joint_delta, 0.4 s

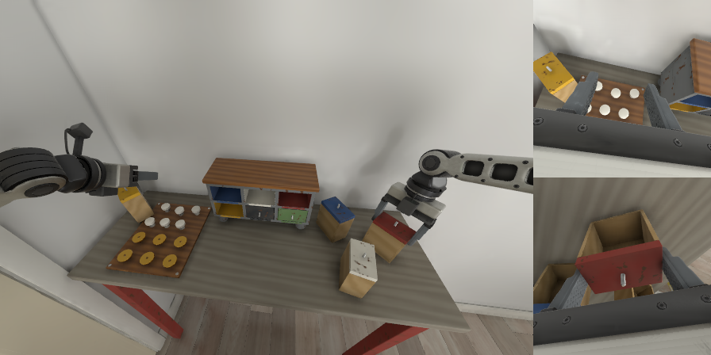R joints 97 44 -122 74 116 -70 -114, 495 -291 99, -14 14 -98, -71 -71 0, 89. L joints 87 99 -94 128 49 -43 -130, 449 404 239, 79 3 -62, 4 -100 0, 62. Torso joints 485. Base. Camera 125 14 531, 78 12 -62, 16 -99 0

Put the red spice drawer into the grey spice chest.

R532507488525501493510491 L500501500500500501500500 B500500500
